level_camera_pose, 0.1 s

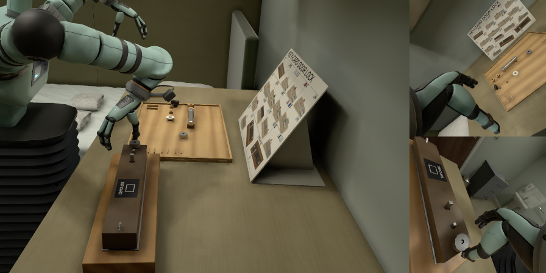R -182 410 846, 0 100 0, -82 1 -57, 56, tips 12 5 104, 20 74 105, 6 74 105. L -246 243 1330, 0 100 0, -99 0 -12, 81, tips 13 10 103, 18 -89 104, 3 -90 105. Base. Camera 1327, 2 41 91, 100 -5 0
R455603462500600500418501443056t500500500i500500500m500500500 L438561582500600500401500488081t500500500i500500500m500500500 B500500500

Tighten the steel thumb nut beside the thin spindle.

R460602461501600500418501443057t502499500
